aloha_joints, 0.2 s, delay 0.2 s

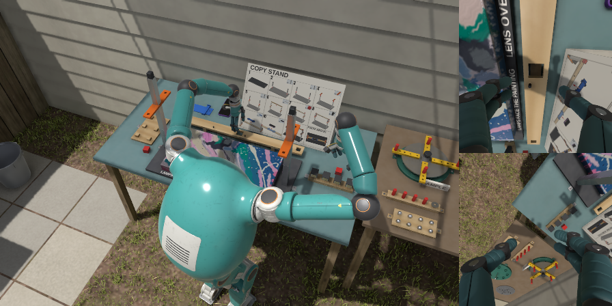R joints 119 98 -61 113 111 -109 -14, 408 -347 1137, 15 -7 -99, 50 87 1, 60, tips 0 -39 145, 12 38 146, -12 38 147. L joints 116 62 -124 72 -50 52 27, 598 313 809, 4 -14 -99, 98 22 1, 75, tips 0 47 145, 12 -46 146, -12 -46 146. Torso joints 424. Base. Camera -631 -639 2346, 50 43 -75, 61 -79 -4
[2.018, 1.089, -2.161, 1.255, -0.869, 0.907, 0.469, 0.60, 0.000, 0.047, 0.145, 0.012, -0.046, 0.146, -0.012, -0.046, 0.146, 2.077, 1.713, -1.073, 1.970, 1.932, -1.902, -0.240, 0.47, 0.000, -0.039, 0.145, 0.012, 0.038, 0.146, -0.012, 0.038, 0.147, 0.424, 0.000, 0.000, 0.000]

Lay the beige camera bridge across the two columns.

[1.985, 1.083, -2.156, 1.231, -0.865, 0.891, 0.468, 0.60, 0.000, 0.047, 0.145, 0.012, -0.046, 0.146, -0.012, -0.045, 0.146, 2.074, 1.712, -1.075, 1.971, 1.931, -1.900, -0.240, 0.48, 0.000, -0.039, 0.145, 0.012, 0.038, 0.146, -0.012, 0.038, 0.147, 0.425, 0.000, 0.000, 0.000]
